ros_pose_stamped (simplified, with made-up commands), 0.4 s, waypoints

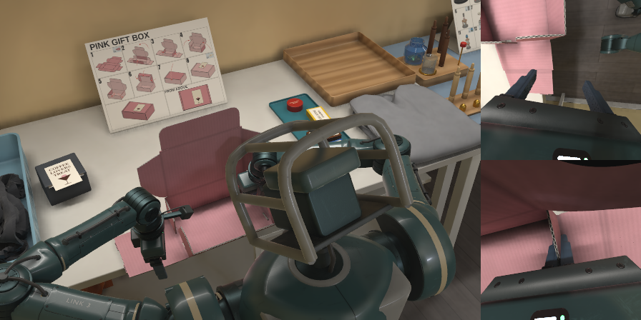R 547 -104 797, 35 1 -94, 3 -100 0, 2. L 386 204 868, 17 -11 -98, -95 24 -19, 88. Base. Camera -465 311 1823, 73 -27 -63, -38 -92 -4
right_pose: {position: {x: 0.5469, y: -0.1038, z: 0.7973}, orientation: {x: -0.984, y: -0.014, z: -0.177, w: 0.004}}
right_gripper: {position: 0.0023}
left_pose: {position: {x: 0.3855, y: 0.2037, z: 0.8676}, orientation: {x: -0.609, y: 0.786, z: -0.095, w: 0.036}}
left_gripper: {position: 0.0885}
base: {forward: 0.0000, left: 0.0000, turn_left: 0.000}

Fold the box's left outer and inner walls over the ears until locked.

right_pose: {position: {x: 0.5464, y: -0.1035, z: 0.7785}, orientation: {x: -0.985, y: -0.021, z: -0.170, w: 0.006}}
right_gripper: {position: 0.0000}
left_pose: {position: {x: 0.3574, y: 0.2297, z: 0.8019}, orientation: {x: -0.519, y: 0.844, z: -0.113, w: 0.070}}
left_gripper: {position: 0.1035}
base: {forward: -0.0001, left: 0.0000, turn_left: 0.000}
